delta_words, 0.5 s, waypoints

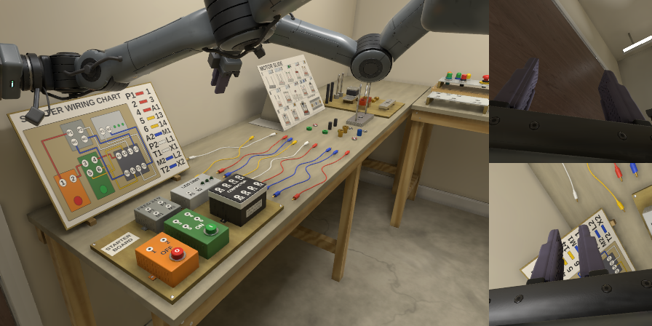R -76 234 1009, -28 85 45, 38 53 -76, 22. L -494 106 551, -75 -14 -64, 51 -75 -43, 75. Base. Camera 1353, 0 43 90, 100 0 0

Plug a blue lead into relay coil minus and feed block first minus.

R left 4 down 3 near 6 tipaway 13 ccw 29 L right 20 up 47 away 21 tipnear 18 cw 30 tipleft 35 B500500500
